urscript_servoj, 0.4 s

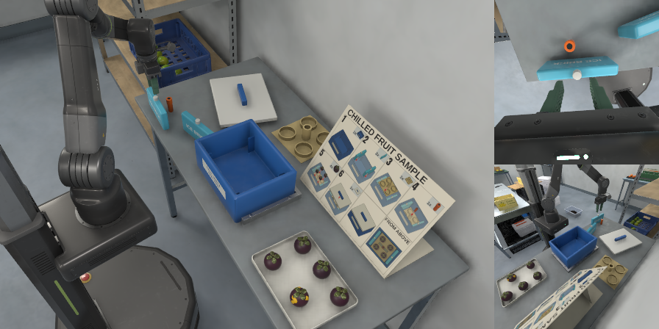R joints -49 34 91 0 55 59, 417 312 143, 0 0 -100, -17 -99 0, 42. Torso joints 450. Base. Camera -70 -905 1130, 40 54 -74, 80 -60 0
servoj([-0.8558, 0.5992, 1.5802, -0.0014, 0.9580, 1.0236])
rq_move(159)
set_torso([0.450])
set_base([0.000, 0.000, 0.0000])

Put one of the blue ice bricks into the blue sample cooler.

servoj([-0.8526, 0.6688, 1.6123, -0.0016, 0.8592, 1.0280])
